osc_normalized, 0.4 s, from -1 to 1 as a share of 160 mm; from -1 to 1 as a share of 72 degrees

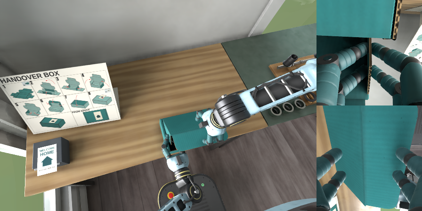R 364 -24 989, 10 -1 -100, -99 4 -10, 70, tips 18 -43 131, 19 43 131, -19 43 131, -19 -43 131. L 385 105 897, 99 1 -16, -1 100 -5, 0, tips 18 7 130, 19 -6 130, -19 -7 130, -19 6 130. Base. Camera 231 214 1607, 40 -14 -91, -28 -96 2

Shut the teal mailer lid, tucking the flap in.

[0.002, 0.000, -0.022, 0.000, 0.000, 0.000, -0.25, 0.000, 0.000, 0.000, 0.000, 0.000, 0.000, 0.000, 0.000, 0.000, 0.000, 0.000, 0.000, 0.000, 0.000, 0.000, 0.000, 0.000, 0.000, 1.00, 0.000, 0.000, 0.000, 0.000, 0.000, 0.000, 0.000, 0.000, 0.000, 0.000, 0.000, 0.000, 0.000, 0.000, 0.000]
